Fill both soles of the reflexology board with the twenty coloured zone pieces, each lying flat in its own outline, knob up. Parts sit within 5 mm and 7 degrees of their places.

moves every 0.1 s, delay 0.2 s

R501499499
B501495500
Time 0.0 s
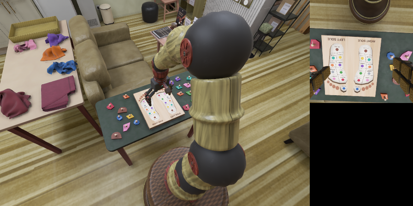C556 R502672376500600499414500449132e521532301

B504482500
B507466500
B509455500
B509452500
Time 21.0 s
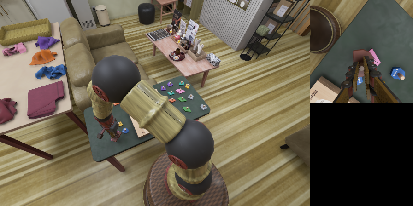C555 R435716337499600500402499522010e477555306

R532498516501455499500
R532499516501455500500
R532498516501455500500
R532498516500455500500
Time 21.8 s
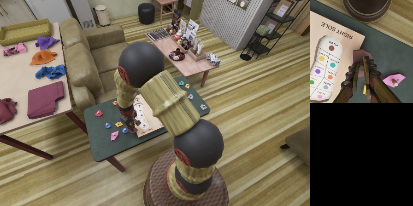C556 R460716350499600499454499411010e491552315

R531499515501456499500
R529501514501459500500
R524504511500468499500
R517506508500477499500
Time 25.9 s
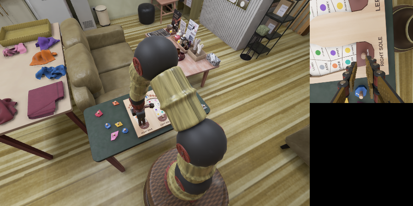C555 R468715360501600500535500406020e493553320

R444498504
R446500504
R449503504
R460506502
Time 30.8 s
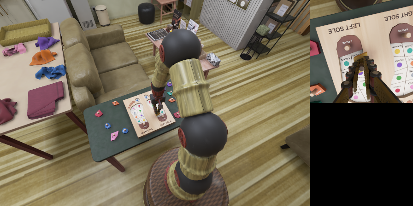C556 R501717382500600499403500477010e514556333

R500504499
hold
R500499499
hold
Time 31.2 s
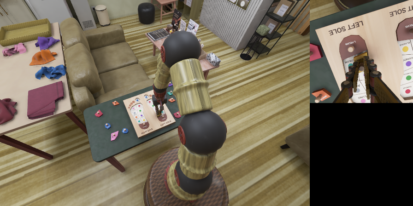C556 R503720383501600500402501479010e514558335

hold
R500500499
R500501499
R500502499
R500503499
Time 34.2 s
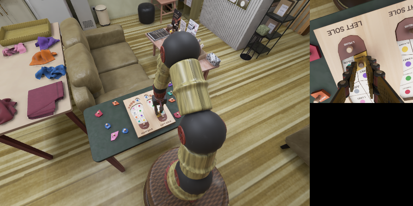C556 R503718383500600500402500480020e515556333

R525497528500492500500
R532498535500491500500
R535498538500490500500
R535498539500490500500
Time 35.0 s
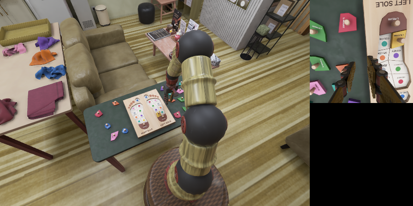C556 R525716408499600499409499458027e528564345

R534498538501490499500
R534498538501490500500
R534498537501490500500
R534498538501490499500
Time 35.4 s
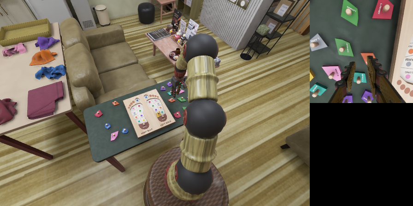C556 R539716425500600499417499444027e536571353

R535498538501490499500
R534498537501490499500
R533500536501490500500
R530502534501490500500
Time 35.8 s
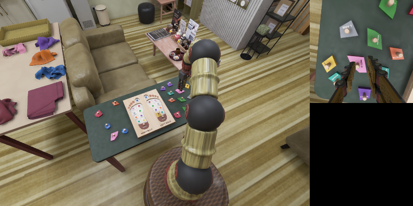C556 R553716441500600499426499433027e543582360

R524505527501492499500
R517507518501495499500
R508506508
R502504502
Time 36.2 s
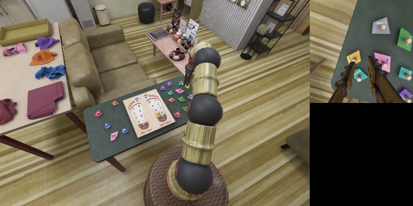C556 R564717453499600499435499424027e547592365

hold
hold
hold
hold
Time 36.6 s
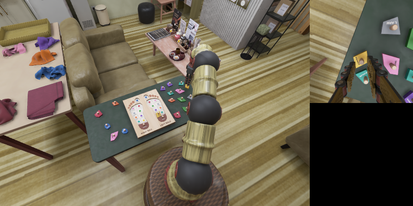C556 R566720456500600499436499423027e549596367

hold
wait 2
R499497497
hold
R499498498
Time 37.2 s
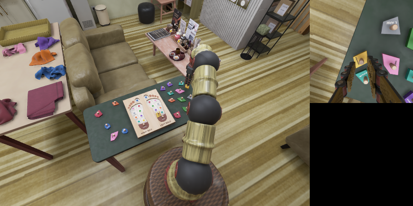C556 R566720456500600499436500423027e549596367

hold
hold
R500504500
R500511500
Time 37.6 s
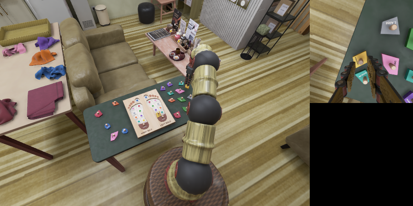C556 R566720456500600499436500423027e549596367

R500517499
R500515499501500500493
R500512499
R500507498
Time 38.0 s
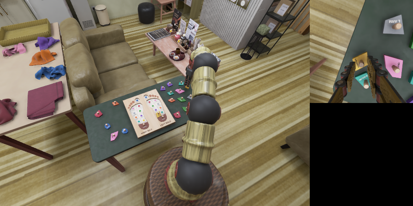C556 R566727456500600499436499423027e549601368

hold
hold
hold
R499498499500500500486
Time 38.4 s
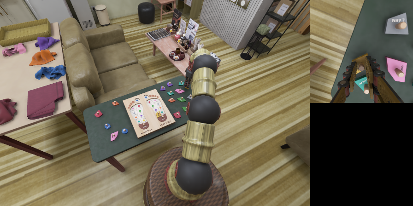C556 R566729456500600500436500423020e549602369

hold
R500499499
hold
hold
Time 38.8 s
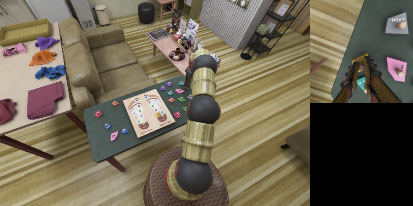C556 R566729456500600500436500423012e549602369

hold
hold
hold
hold
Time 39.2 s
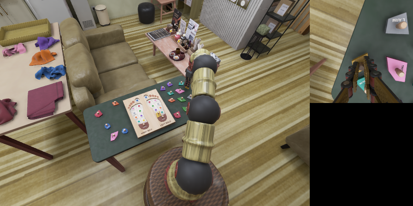C556 R566729456500600500436500423010e549602369

hold
R499492498
R498484497
R495473495500503500500
R489467489500507500500
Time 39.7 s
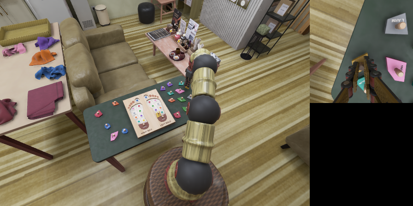C556 R566727456500600500436500423010e549600368

R479466479500515500500
R469470470500522500500
R462479463499527500500
R459488460499530501500
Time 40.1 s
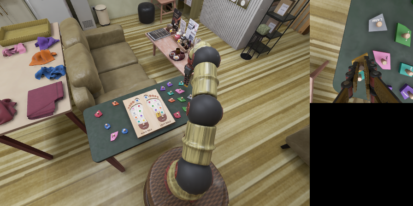C556 R558715448500600501422501437010e544585362

R458495459499531501500
R458497460499531501500
R457498460499530501500
R457499459500530501500
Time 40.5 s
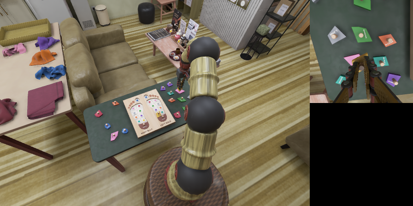C556 R541712432500600500403500477010e536572353

R458499458500531500500
R458498459499531500500
R458498460499531501500
R458498460499531501500
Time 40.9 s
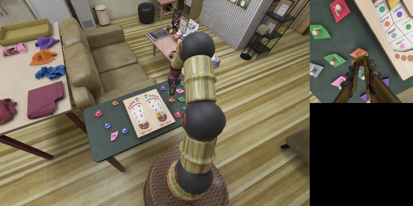C556 R524711416501600501402501520010e526563345

R458498459500531501500
R457498459500531501500
R457498459500531501500
R458499459499531501500
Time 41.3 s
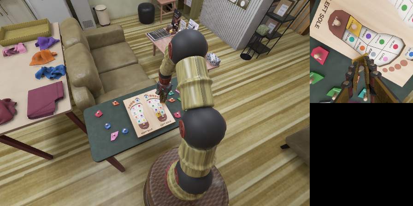C556 R506711399501600501421500561010e517557337

R458499460499531501500
R458500460499530501500
R459505461500530501500
R462509464500528501500
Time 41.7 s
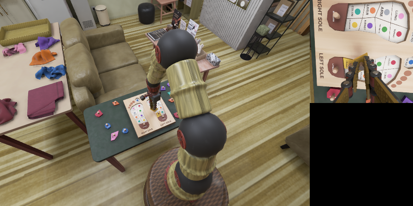C556 R491711385501600500450500587010e510554331

R470513471499522501500
R479514480499516501500
R490513490499509501500
R497509497
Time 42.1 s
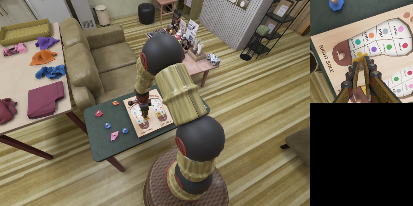C556 R477717370501600500486500599010e500555326

hold
hold
hold
R501499499
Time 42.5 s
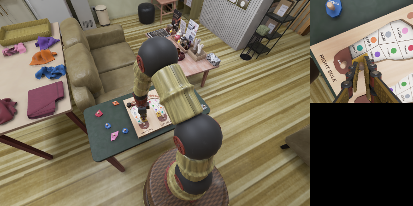C556 R475719369500600499488501599010e498557327

hold
hold
R502499500
R503499501
hold
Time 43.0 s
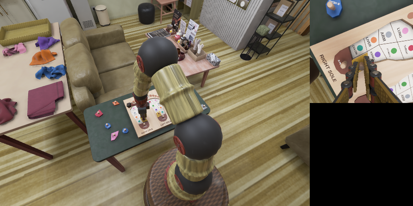C556 R475720369501600499488501599010e498557327

hold
hold
R501499499
R500500499
R500502499
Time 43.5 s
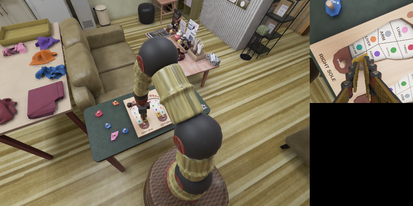C556 R476720370500600499488501599010e499557327

R500503500
R501504499
R502504499
R502504499
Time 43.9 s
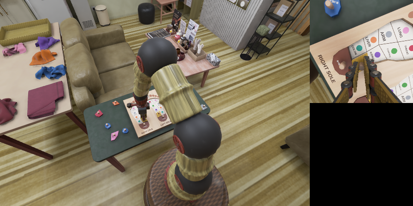C556 R476722370501600499488501599010e498559328

R502503500
R502502500
R501501500
R501500500501500500510
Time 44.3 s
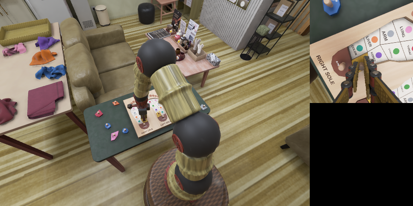C556 R476724370501600499488501599010e498560329

hold
hold
R501499499
Re497500508
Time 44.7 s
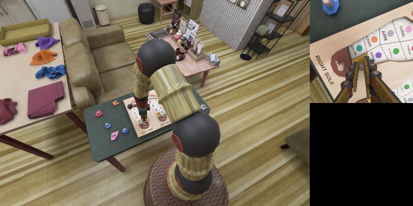C556 R476724370501600500488500599015e497560329

R501498499
hold
hold
hold
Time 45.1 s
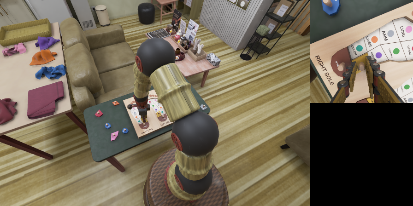C556 R476724370501600500488500599020e497560330

R501492500
R501485500
R502479501
R504479502500500500507
R510484510499499500500
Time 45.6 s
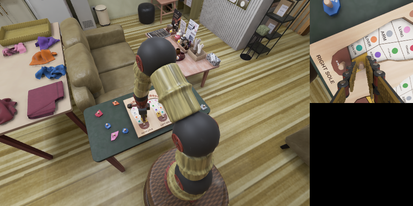C556 R476720370501600500488500599020e499556327

R517492519499498500500
R524497530500498500500
R530499536500497500500
R534499539500496500500
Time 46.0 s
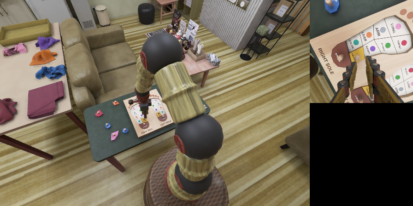C555 R481715376500600500486501599021e503555330

R534498539500496500500
R534498539501497500500
R533498539501497500500
R533499539501496499500
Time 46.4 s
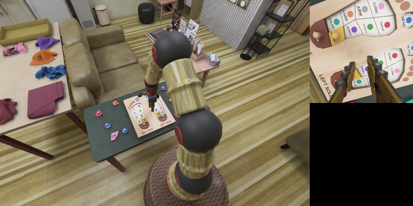C556 R493715392500600499481501598027e511559337

R533499540501496499500
R533499539501496499500
R533498539501496499500
R532498539501497500500
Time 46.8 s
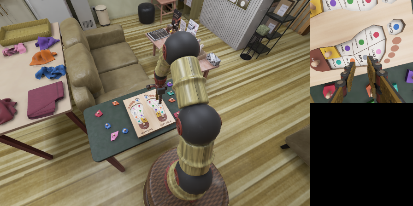C556 R507716409500600499476501597027e519564346

R532499538501497500500
R531501537501496499500
R529502535501496499500
R522505528
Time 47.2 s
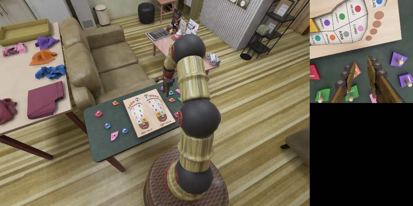C556 R519716423499600499472501596027e524570351

R515507518501499500500
R508506508
R503504502
hold
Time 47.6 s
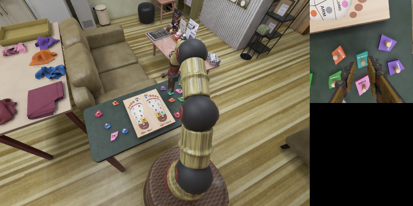C556 R528719435500600499469501595027e529578358

hold
hold
hold
hold
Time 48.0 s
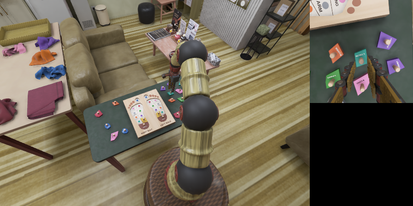C556 R529720437500600500468500595027e530579359

hold
R498498498
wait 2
R500498498
hold
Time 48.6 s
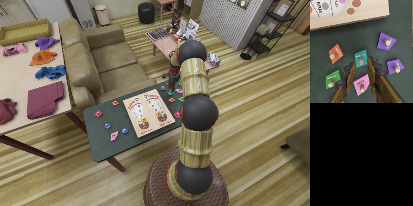C556 R529720436500600500468500595027e529579359

hold
R500504498
R500511498
R500516498
R500515499500499500493
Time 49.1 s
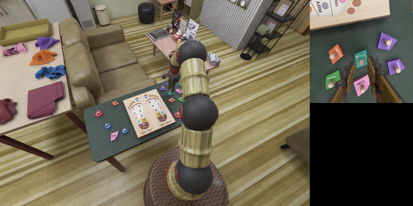C556 R529723436500600500468500595027e529581359

R500511499
R500507499
hold
hold
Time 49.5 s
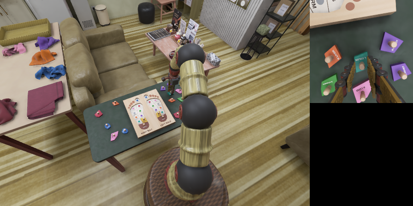C556 R529728436500600499468500595027e529584361

hold
hold
hold
R500499499500500500483
